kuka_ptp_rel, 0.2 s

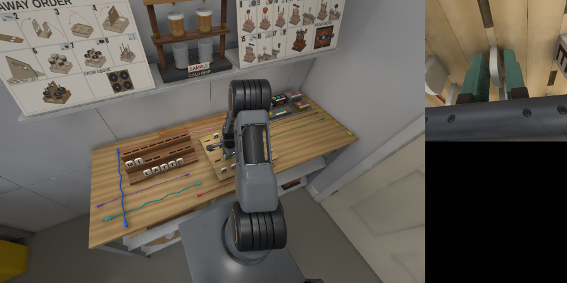R joints 19 48 111 0 21 -110, 449 -132 42, 0 0 -100, 100 2 0, 21. Torso joints 543. Base. Camera 10 138 804, 57 -24 -79, -38 -92 0

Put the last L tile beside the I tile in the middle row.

PTP_REL {A1 0.00, A2 0.05, A3 -0.04, A4 0.00, A5 0.01, A6 0.00}
GRIP(0.3)
